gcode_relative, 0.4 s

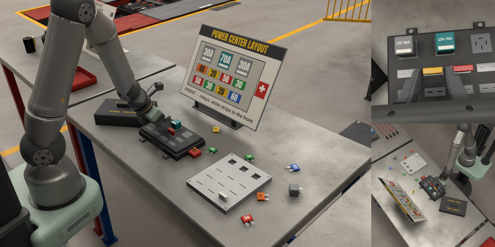R 465 -46 54, 49 -11 -87, -22 -97 0, 38. Base. Camera -341 -796 767, 66 52 -54, 59 -80 -5

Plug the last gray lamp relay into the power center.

G91 G1 X0.0 Y0.0 Z0.0 A0.0 B0.0 C0.0 S43.0
